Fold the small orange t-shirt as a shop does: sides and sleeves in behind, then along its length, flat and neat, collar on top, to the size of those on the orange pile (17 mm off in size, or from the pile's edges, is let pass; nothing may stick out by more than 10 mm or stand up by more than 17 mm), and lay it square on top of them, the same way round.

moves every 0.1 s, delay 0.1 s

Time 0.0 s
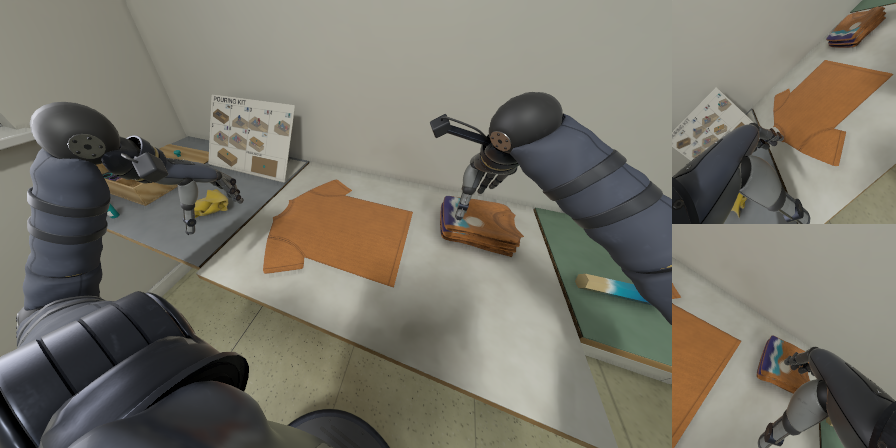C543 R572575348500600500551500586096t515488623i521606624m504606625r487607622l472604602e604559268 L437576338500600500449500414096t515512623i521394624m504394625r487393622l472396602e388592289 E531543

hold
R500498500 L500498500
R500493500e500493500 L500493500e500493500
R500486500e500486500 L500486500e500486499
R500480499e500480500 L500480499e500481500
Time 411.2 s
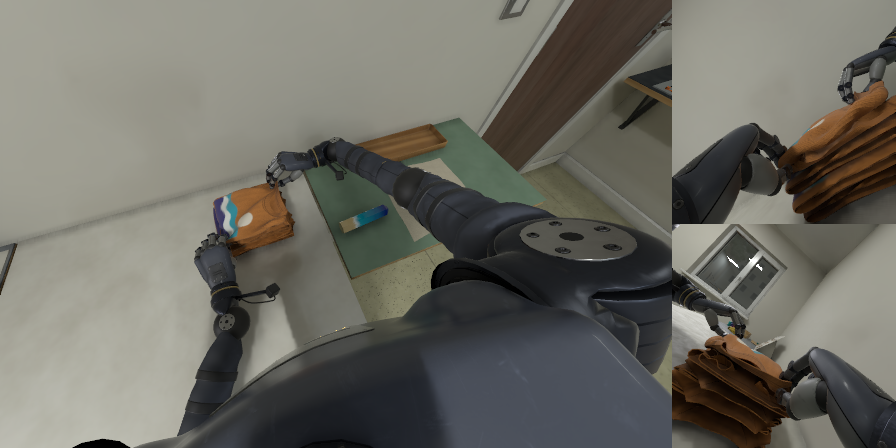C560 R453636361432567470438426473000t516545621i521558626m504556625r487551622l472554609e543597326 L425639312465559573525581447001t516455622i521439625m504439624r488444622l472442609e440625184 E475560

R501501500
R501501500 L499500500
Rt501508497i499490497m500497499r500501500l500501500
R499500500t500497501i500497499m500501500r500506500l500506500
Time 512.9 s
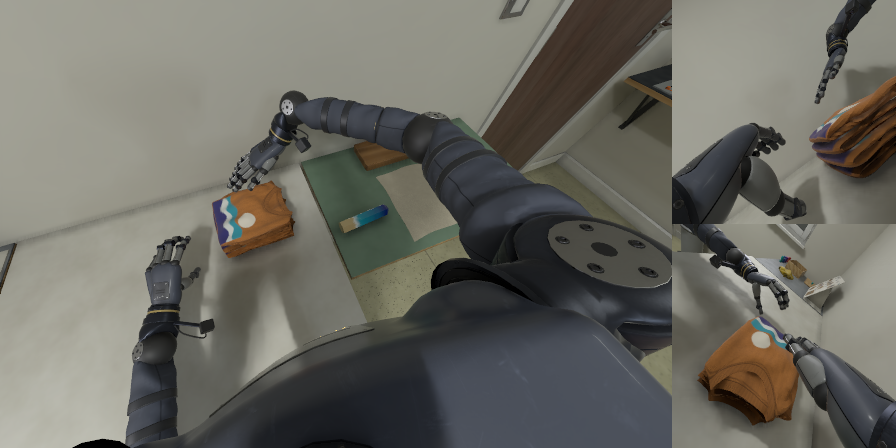C560 R453627356496600495410495457030t556604574i527644597m504655600r482645598l460623585e546573339 L404640303489557581508582443083t515502624i521404625m504404625r487403622l473407608e439623178 E475560

R509499503499499498500
R516500507499499496500
R520501509500500495500
R521503509500500495500
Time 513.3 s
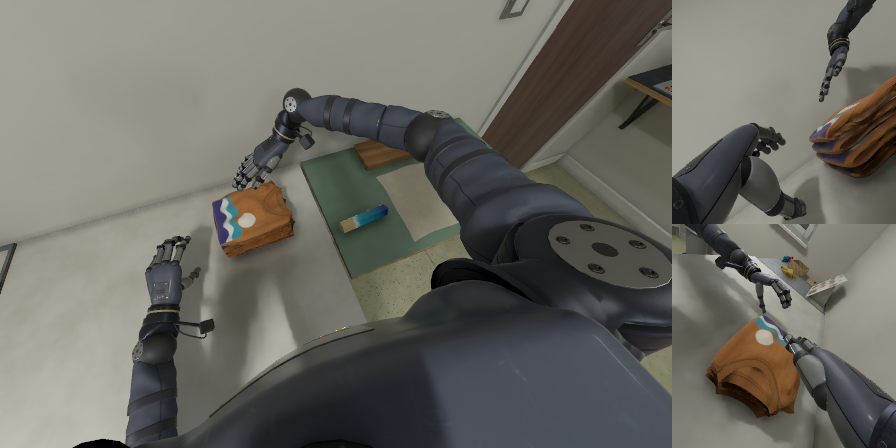C560 R457627358500600494410497457030t556604574i527644597m504654601r482645598l460623585e547573339 L404640303489557581508582443083t515502624i521404625m504404625r487403622l473407608e439623178 E475560

R520505508499500496500
R517506506499500496500
R514508505499500496500
R511509505499500497500
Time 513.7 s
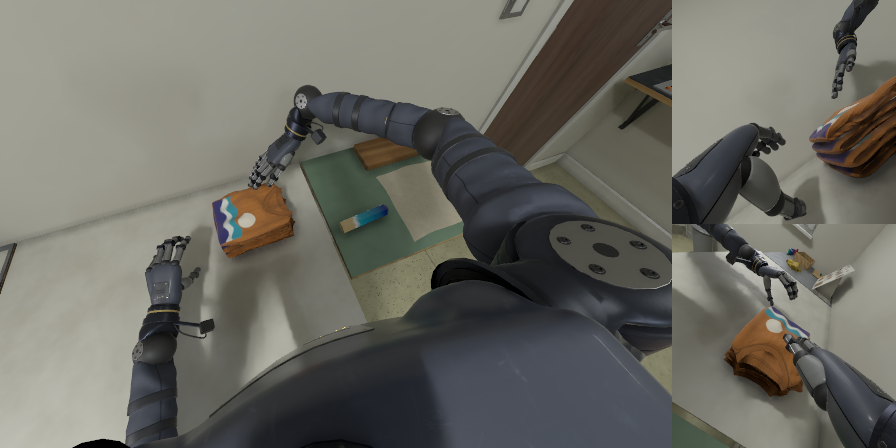C560 R466629361506600493410503457030t556604574i527644597m504654601r482645598l460623585e551572339 L404640303489557581508582443083t515502624i521404625m504404625r487403622l473407608e439623178 E475560

R509511503499500497500
R506513502
R504514501500499498500
R502514501
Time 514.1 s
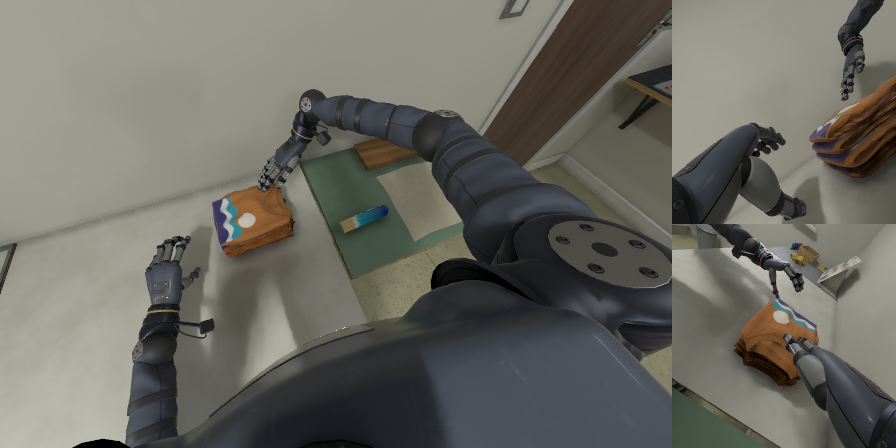C560 R470635363511599492410506457030t556604574i527644597m504654601r482645598l460623585e550574339 L404640303489557581508582443083t515502624i521404625m504404625r487403622l473407608e439623178 E475560

R500512500
R500511500
R500510500
R500507500
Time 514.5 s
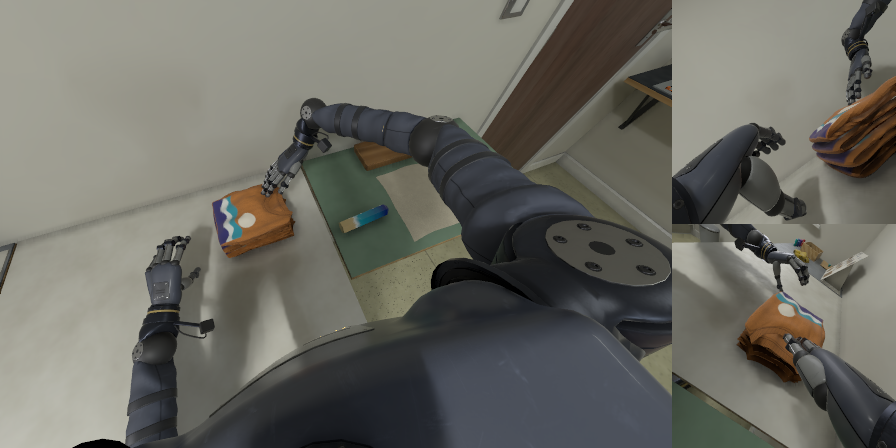C560 R470640363512599492410507456030t556604574i527644597m504654601r482645598l460623585e549575338 L404640303489557581508582443083t515502624i521404625m504404625r487403622l473407608e439623178 E475560

R500504500
R500502501
R499501502
R499500502
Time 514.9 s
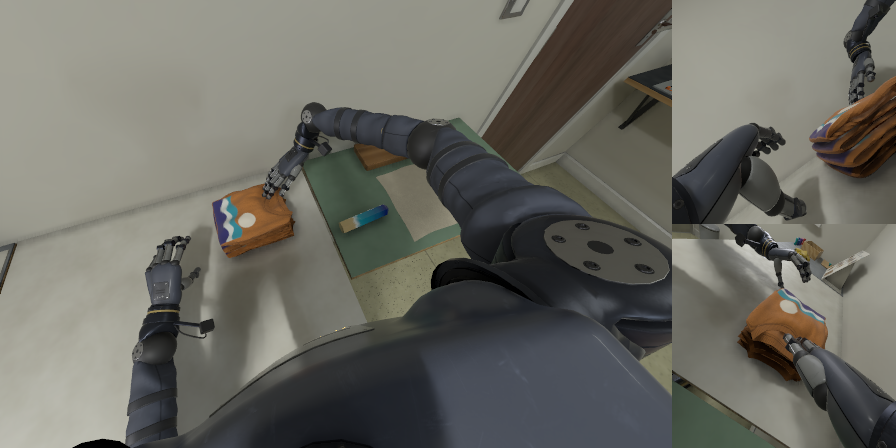C560 R470642363511599492410507456030t556604574i527644597m504654601r482645597l460623585e548576338 L404640303489557581508582443083t515502624i521404625m504404625r487403622l473407608e439623178 E475560

R499500502m500499501
R499500503
R499500503
R499500503
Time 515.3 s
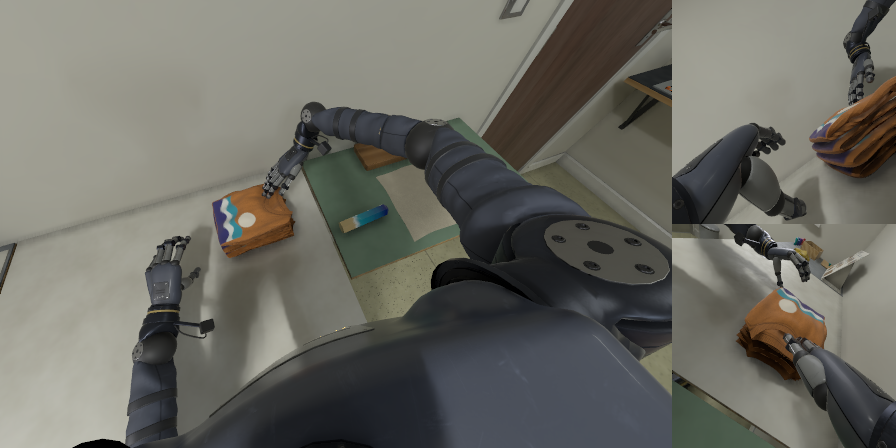C560 R470642364511599492411507456029t556604574i527644597m505654602r483645597l460623585e547576338 L404640303489557581508582443083t515502624i521404625m504404625r487403622l473407608e439623179 E475560

R499500502
Rr499499500
R500500501m499499501
hold
